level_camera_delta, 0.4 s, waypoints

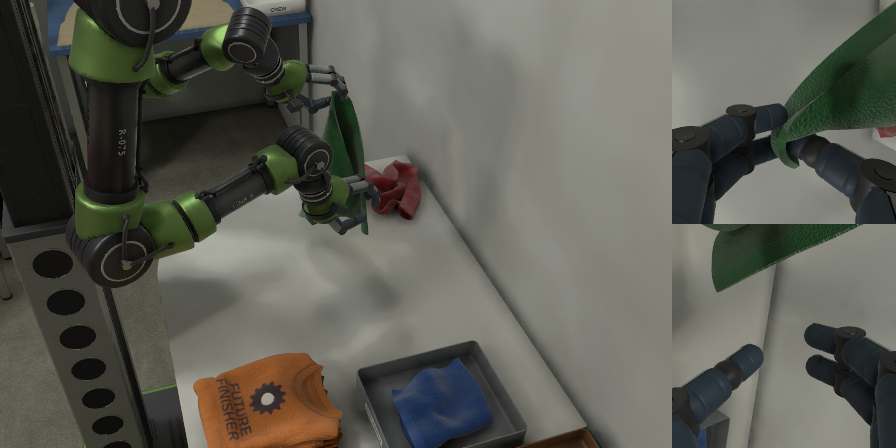R 59 888 1081, 62 59 51, 43 -81 40, 27, tips 0 -22 146, 12 22 147, -12 22 147. L 10 734 1235, 87 42 27, -46 88 10, 0, tips 0 4 141, 12 -7 144, -12 -6 144. Base. Camera 1152, 0 65 76, 100 0 0

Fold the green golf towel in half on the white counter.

R499500499500500500506t500497500i500503500m500503500 L500500500500500500501t500481488i500516492m500517491
